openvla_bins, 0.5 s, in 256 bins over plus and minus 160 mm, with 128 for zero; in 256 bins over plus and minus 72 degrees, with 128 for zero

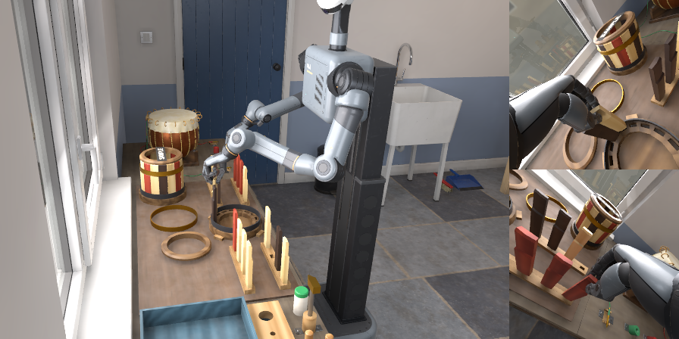R -91 -90 2215, -2 92 39, -97 7 -22, 9, tips 16 34 124, 25 60 125, 6 58 125, -13 40 67. L -156 41 1836, -6 91 41, 98 13 -16, 5, tips 17 -36 123, 24 -58 124, 6 -57 124, -14 -43 56. Base. Camera 980, 3 -92 -40

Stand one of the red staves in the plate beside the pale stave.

128 128 128 128 128 128 0 132 150 115 128 116 123 128 117 121 128 128 124 127 139 133 128 128 128 0 128 128 128 128 128 128 128 128 128 128 128 128 128 128 128
